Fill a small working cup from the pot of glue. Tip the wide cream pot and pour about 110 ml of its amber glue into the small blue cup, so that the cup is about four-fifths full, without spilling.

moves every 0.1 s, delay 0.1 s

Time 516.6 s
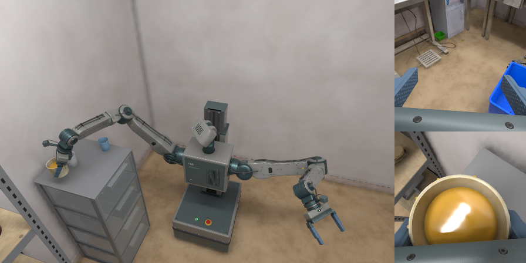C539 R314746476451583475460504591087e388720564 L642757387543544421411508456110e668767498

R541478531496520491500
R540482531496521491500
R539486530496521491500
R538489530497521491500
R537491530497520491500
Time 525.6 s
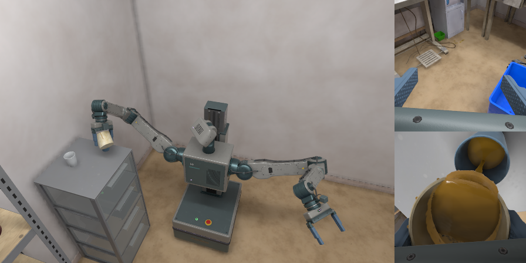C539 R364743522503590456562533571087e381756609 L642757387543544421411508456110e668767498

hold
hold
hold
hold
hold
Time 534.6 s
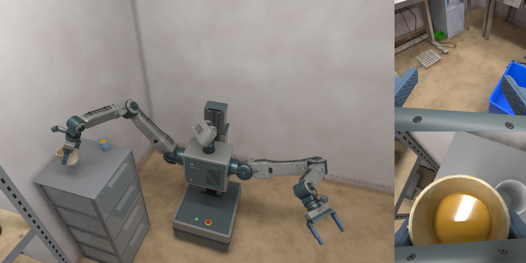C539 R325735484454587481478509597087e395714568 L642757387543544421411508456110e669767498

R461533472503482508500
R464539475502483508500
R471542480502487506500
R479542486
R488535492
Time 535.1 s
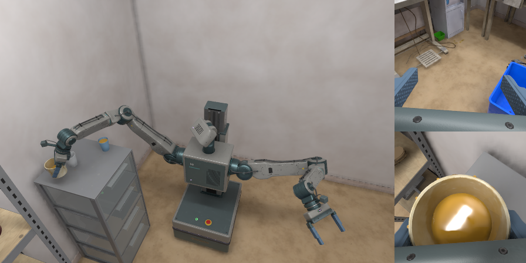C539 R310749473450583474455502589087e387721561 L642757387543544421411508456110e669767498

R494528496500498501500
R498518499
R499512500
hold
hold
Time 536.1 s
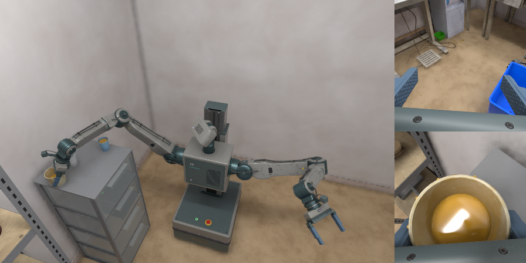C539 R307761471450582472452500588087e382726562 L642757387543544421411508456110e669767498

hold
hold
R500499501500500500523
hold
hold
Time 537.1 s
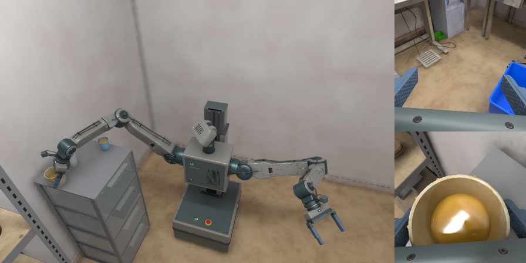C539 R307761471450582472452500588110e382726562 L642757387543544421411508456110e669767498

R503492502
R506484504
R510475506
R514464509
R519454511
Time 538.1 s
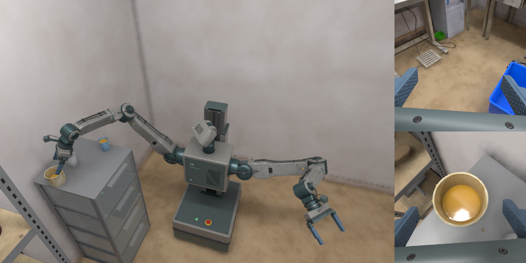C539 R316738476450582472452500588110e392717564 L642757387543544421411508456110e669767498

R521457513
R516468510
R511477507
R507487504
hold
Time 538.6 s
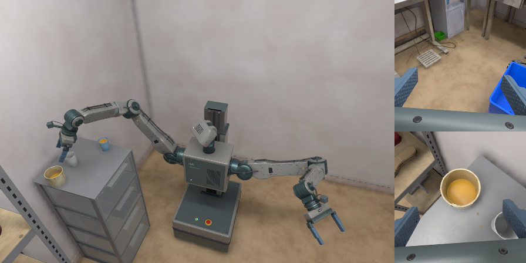C539 R325722480450582472452500588110e400711565 L642757387543544421411508456110e669767498

hold
hold
hold
hold
hold
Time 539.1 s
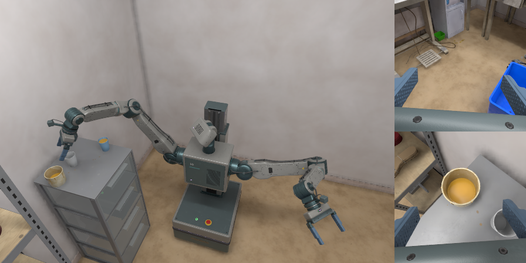C539 R325721481450582472452500588110e400710565 L642757387543544421411508456110e669767498

hold
hold
hold
hold
hold
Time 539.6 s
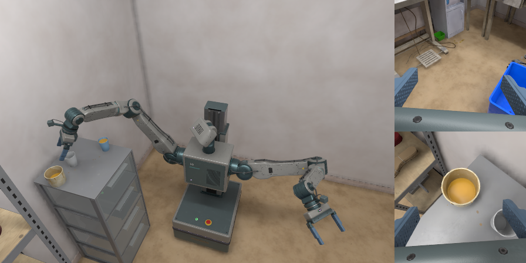C539 R325721481450582472452500588110e400710565 L642757387543544421411508456110e669767498

hold
hold
hold
hold
hold
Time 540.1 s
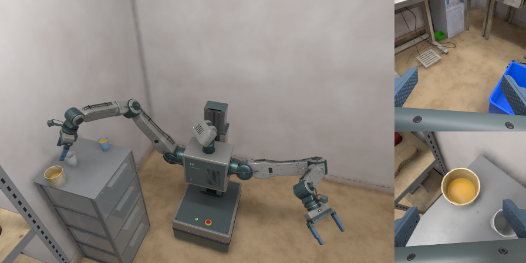C539 R325721481450582472452500588110e400710565 L642757387543544421411508456110e669767498

hold
hold
hold
hold
hold
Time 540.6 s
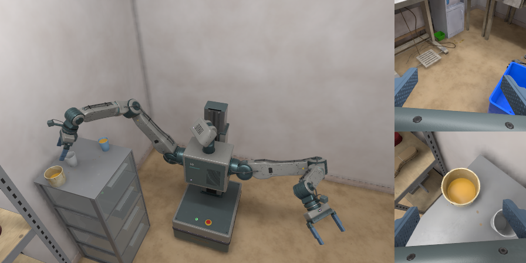C539 R325721481450582472452500588110e400710565 L642757387543544421411508456110e669767498

done
